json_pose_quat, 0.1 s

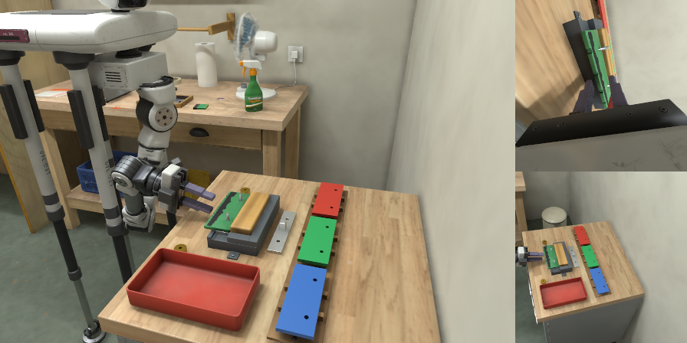R 555 -287 53, 97 3 -25, 25 0 97, 28. Base. Camera 923 -956 522, -30 84 -46, 94 33 -2
{"arm": {"position": [0.555, -0.287, 0.053], "rotation": [0.427, 0.551, 0.565, 0.441], "gripper": 0.028}, "base": [0.000, 0.000, 0.000]}

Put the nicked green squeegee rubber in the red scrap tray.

{"arm": {"position": [0.567, -0.286, 0.047], "rotation": [0.428, 0.551, 0.566, 0.439]}}
